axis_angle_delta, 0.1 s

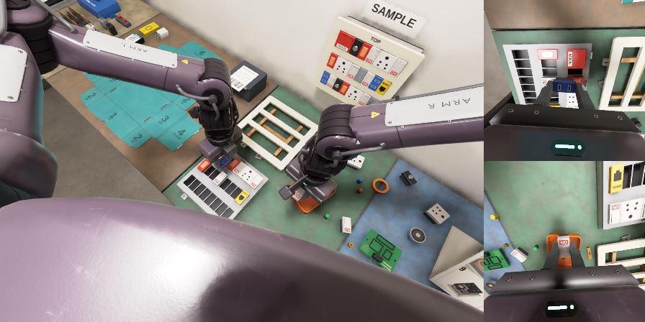R 370 -69 110, 0 0 -100, 50 87 0, 21. L 404 167 109, 0 0 -100, 87 -50 1, 44. Base. Camera 118 21 712, 44 14 -89, 30 -95 0

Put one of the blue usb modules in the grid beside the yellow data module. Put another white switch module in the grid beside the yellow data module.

right position: 0.0 0.1 0.0; gripper: 0.0
left position: 0.0 0.1 0.0; gripper: 3.4
base: -0.1 4.7 2.6
